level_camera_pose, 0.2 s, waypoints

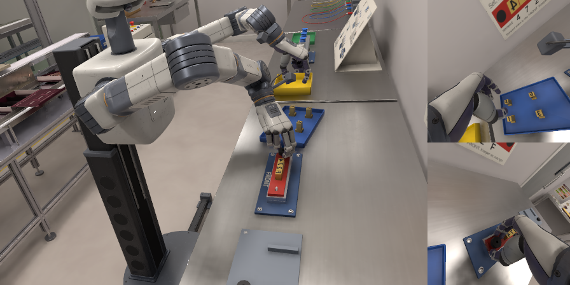R 119 554 859, 2 100 -2, 34 -3 -94, 32, tips 15 23 124, 24 71 125, 6 71 125, -10 41 63, -22 40 57. L 208 451 1104, 0 100 0, -96 0 27, 22, tips 15 -21 124, 15 -73 125, 6 -43 74, -10 -40 66, -21 -39 60. Base. Camera 612, -7 51 86, 99 14 0
R530639465502600498534497406032t500500500i500500500m500500500r500500500l500500500 L552613526500600500404500527022t500500500i500500500m500500500r500500500l500500500 B500500500

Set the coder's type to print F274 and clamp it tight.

R530638465502600498567497426034i500501500m499500500r500500502l501499500 L552613526500600501404500527022t500501500i500500499r500500499l500500499
